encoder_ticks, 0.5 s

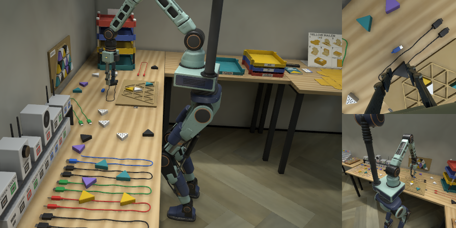R joints -2 40 0 107 0 33 12, 511 20 88, 1 0 -100, -17 -99 0, 46. Torso joints 360. Base. Camera -204 1808 788, 16 -89 -43, -97 -21 7
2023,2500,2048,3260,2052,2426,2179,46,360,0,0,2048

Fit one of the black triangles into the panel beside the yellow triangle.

2126,2461,2031,3394,2068,2338,2129,42,360,0,0,2048
